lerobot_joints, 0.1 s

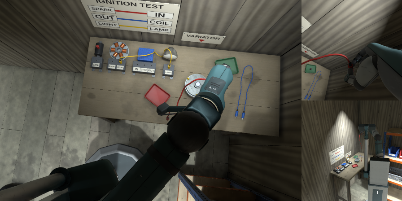R joints -33 4 76 45 -22, 538 313 617, 40 0 -92, 61 75 26, 2, tips 18 35 106, 18 57 109, 6 45 63. Torso joints 684. Base. Camera 330 216 1222, 4 17 -98, 97 -25 -1
{"j1.pos": -33.1, "j2.pos": 3.8, "j3.pos": 76.1, "j4.pos": 45.1, "j5.pos": -21.6, "grip.pos": 2, "thumb_x.pos": 17.8, "thumb_y.pos": 34.5, "thumb_z.pos": 106.3, "index_x.pos": 18.3, "index_y.pos": 57.5, "index_z.pos": 108.7, "middle_x.pos": 6.2, "middle_y.pos": 44.9, "middle_z.pos": 62.7, "t1.pos": 683.6, "forward.pos": 0.0, "left.pos": 0.0, "turn_left.pos": 0.0}

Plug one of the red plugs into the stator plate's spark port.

{"j1.pos": -39.7, "j2.pos": -0.3, "j3.pos": 79.9, "j4.pos": 48.6, "j5.pos": -16.4, "grip.pos": 0, "thumb_x.pos": 20.8, "thumb_y.pos": 58.5, "thumb_z.pos": 90.4, "index_x.pos": 24.3, "index_y.pos": 33.5, "index_z.pos": 87.7, "middle_x.pos": 6.2, "middle_y.pos": 44.9, "middle_z.pos": 62.8, "t1.pos": 683.7, "forward.pos": 0.0, "left.pos": 0.0, "turn_left.pos": 0.0}
